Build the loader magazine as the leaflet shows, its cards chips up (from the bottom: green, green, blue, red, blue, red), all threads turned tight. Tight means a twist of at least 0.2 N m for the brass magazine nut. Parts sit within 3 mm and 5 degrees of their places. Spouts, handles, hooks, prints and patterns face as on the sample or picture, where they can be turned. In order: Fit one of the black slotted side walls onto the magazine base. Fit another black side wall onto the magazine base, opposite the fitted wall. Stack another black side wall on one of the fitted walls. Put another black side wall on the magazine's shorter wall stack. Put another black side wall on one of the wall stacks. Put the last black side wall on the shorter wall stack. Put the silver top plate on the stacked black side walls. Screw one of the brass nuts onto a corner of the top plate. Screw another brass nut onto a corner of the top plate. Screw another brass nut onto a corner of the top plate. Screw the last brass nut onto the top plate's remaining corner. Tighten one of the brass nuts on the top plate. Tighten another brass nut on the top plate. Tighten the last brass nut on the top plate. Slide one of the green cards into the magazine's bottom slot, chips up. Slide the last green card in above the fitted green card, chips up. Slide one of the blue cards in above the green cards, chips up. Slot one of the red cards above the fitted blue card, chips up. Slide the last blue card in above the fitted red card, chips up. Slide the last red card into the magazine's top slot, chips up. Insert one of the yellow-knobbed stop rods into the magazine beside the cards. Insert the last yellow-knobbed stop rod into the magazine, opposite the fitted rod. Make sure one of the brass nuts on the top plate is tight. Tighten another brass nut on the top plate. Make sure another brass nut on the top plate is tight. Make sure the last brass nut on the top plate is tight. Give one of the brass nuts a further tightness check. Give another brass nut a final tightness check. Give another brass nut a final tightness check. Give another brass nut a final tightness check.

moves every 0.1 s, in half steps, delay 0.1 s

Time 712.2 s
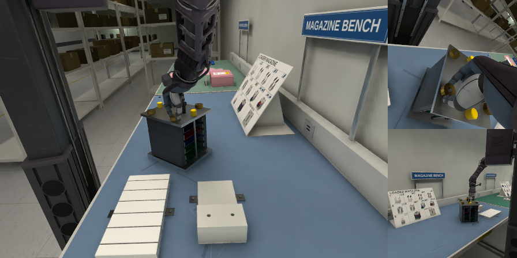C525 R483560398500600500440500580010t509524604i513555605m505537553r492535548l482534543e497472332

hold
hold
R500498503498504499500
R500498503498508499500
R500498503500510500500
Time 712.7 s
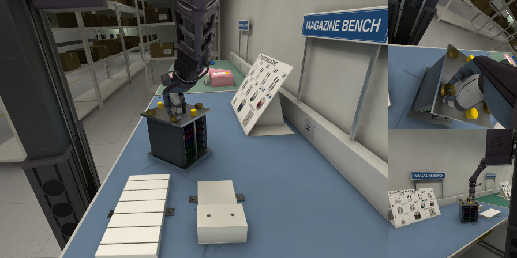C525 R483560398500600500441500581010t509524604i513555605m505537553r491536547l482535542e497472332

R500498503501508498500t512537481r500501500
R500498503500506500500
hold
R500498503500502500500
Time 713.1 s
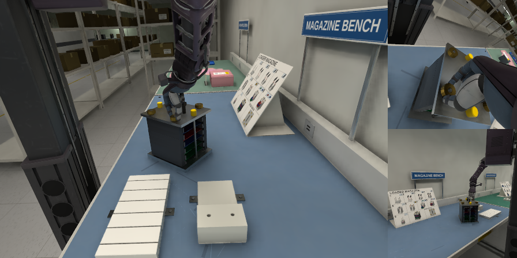C525 R483560398500600500444500583010t509524604i514555605m505537553r491536547l482535542e497472331

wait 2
R500500503500504500500t513537480i507465481
R500500503500506500500
R500498503500506500500
R500498503500506500500
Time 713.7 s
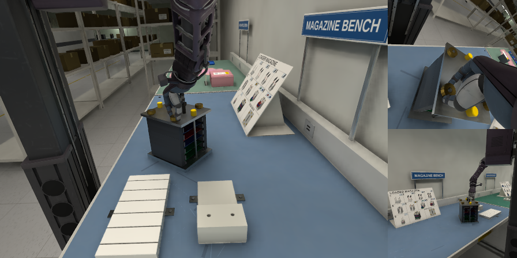C525 R483560398500600500446500584010t510524604i513555605m505537553r491536547l482535542e496472331

hold
hold
hold
R499498502498492499500t508521493i502481493
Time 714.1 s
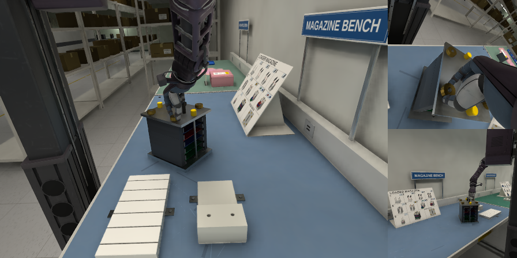C525 R483560398500600501447500585010t510524604i513555605m505537553r491536547l482535542e496472331

R499498502498482499500t500501500i500499500
R500500503500476500500t500498500i500502500
R500500503500476500500t500496500i501504500
R499500502500484500500t501492500i500507500m500499502r500500501l500500501
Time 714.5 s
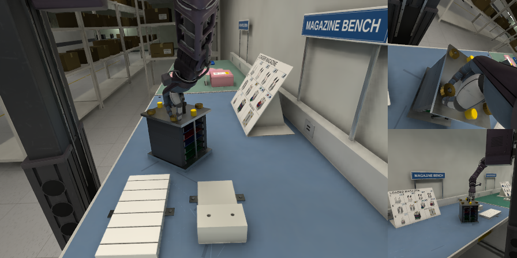C525 R483560398500600500436500577014t509520604i513558605m505537553r491536547l482535542e498472333

Rt502493500i500507500m500500505r500497503l501498503
Rt503497500i500502500m500500506r500499504l500499503
Rt502501500m500500505r500498504l501498505
Rm500500504r500499505l500499503
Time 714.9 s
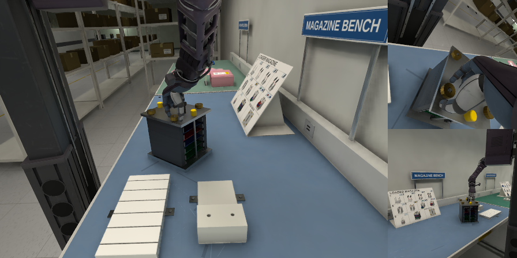C525 R483559398501600500434500575022t512515604i513563605m505537559r491534551l482534546e498472333

R497492503t501498500i500503500m500500503l500500502
R499478504i499503500r500500503l500500501
R500460503l500500501
R499444502m500500501
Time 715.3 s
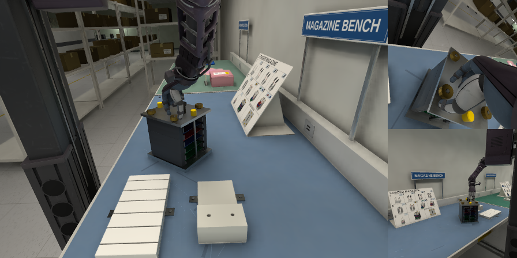C525 R483556398501600500434500575024t513514604i513565605m505537562r492534555l482533549e498470332

R497442500l501500501
R497452503
R499468502
Rl500500501
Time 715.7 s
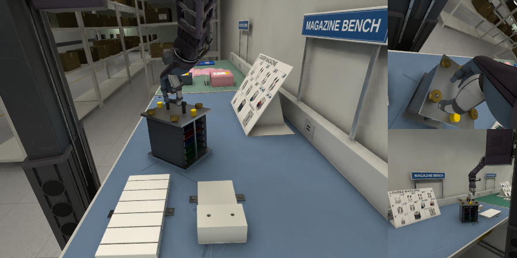C525 R483547398501600500434500575025t513513604i512565605m505537562r492534555l482533549e497465329

hold
hold
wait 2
B498502500
B494507500
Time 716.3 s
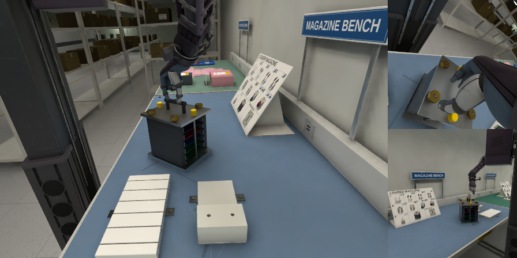C525 R483546398500600500434500575025t513513604i512565605m505537562r492534555l482533550e496465328

B487515500
B479524500
B471532500
B465539500
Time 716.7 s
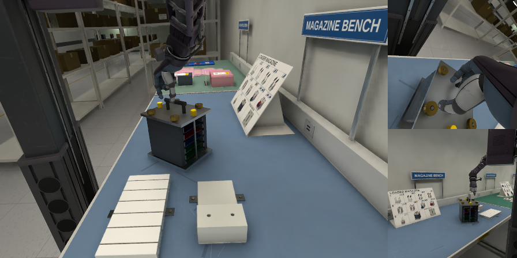C525 R474546404500600500434500575025t513513604i512565605m505537562r492534555l482533550e487465335

B460544500
B457549500
B455551501
B454553501
